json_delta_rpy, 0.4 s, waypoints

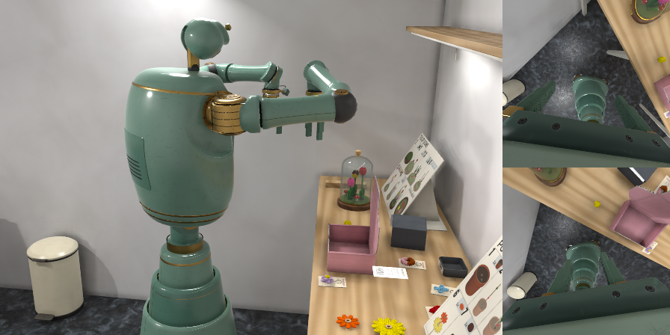R 441 -129 349, -1 0 -100, 0 -100 0, 50. L 443 147 320, 0 0 -100, 0 -100 0, 110. Base. Camera -633 -1489 765, 49 82 -30, 86 -52 0

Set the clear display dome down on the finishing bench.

{"right": {"position": {"x": -0.3, "y": 0.1, "z": -0.6}, "rotation": {"roll": -0.1, "pitch": -0.4, "yaw": 0.1}}, "left": {"position": {"x": -0.2, "y": 0.0, "z": -0.1}}, "base": {"forward": 45.0, "left": -1.8, "turn_left": -0.7}}
